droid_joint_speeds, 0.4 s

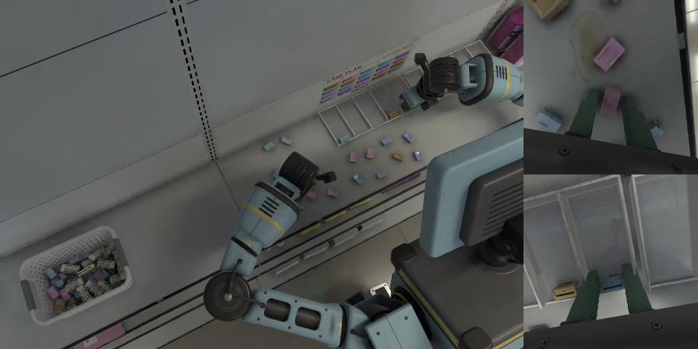R joints 113 38 -77 101 -97 97 -119, 534 -180 1017, 17 0 -99, 2 -100 0, 28. L joints 127 56 -94 118 -81 92 -58, 436 254 1014, 1 0 -100, -86 51 -1, 30. Torso joints 428. Base. Camera 177 485 2136, 30 -16 -94, -44 -90 1

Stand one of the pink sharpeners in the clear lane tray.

[0.00, 0.00, 0.00, 0.00, 0.00, 0.00, 0.00, 0.61, 0.00, 0.00, 0.00, 0.00, 0.00, 0.00, 0.00, 0.89, 0.000, 0.000, 0.000, 0.000]
